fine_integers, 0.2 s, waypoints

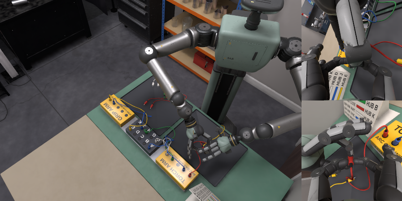R 619 -94 136, 47 60 -65, 50 -78 -37, 8, tips 0 -16 129, 23 81 144, 0 10 131, -23 84 143. L 625 -92 130, 38 -78 -50, -70 11 -71, 7, tips 0 14 128, 23 -77 145, 0 -11 130, -23 -78 145. Base. Camera 1177 -205 1271, -56 -18 -81, -29 96 -1
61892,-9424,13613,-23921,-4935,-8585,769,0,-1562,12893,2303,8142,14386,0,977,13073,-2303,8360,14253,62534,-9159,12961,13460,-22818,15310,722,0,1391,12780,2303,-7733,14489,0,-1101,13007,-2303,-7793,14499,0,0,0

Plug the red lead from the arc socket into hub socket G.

61748,-9480,13571,-23940,-4910,-8535,0,0,136,11689,2303,7942,14486,0,-1821,10826,-2303,7960,14453,62564,-9141,12970,13462,-22809,15311,780,0,1483,12774,2303,-7692,14508,0,-1090,13097,-2303,-7690,14501,-19,-9,2
